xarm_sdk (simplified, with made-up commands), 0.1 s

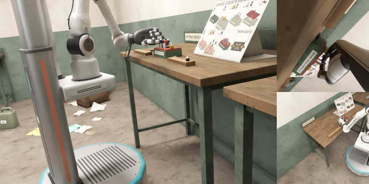R 496 -143 950, 3 -100 -2, 100 3 -2, 2, tips 25 50 154, 26 82 156, 9 63 92, -15 60 81, -31 59 74. Base. Camera -375 -1227 1058, 50 82 -28, 83 -55 -11
arm.set_servo_cartesian([496.3, -142.5, 950.1, -126.5, 88.2, 145.3])
arm.set_gripper_position(10)
arm.move_thumb(24.6, 49.6, 154.0)
arm.move_index(25.7, 82.2, 156.2)
arm.move_middle(9.0, 62.8, 91.6)
arm.move_ring(-14.5, 59.7, 81.4)
arm.move_little(-30.9, 59.1, 74.4)
base.move(0.0, 0.0, 0.0)

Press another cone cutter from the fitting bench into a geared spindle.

arm.set_servo_cartesian([495.7, -141.1, 949.7, -123.7, 88.2, 148.1])
arm.set_gripper_position(0)
arm.move_thumb(25.0, 52.9, 153.2)
arm.move_index(26.7, 79.6, 155.0)
arm.move_middle(9.0, 62.7, 91.5)
arm.move_ring(-14.8, 60.1, 81.1)
arm.move_little(-30.4, 59.0, 74.4)
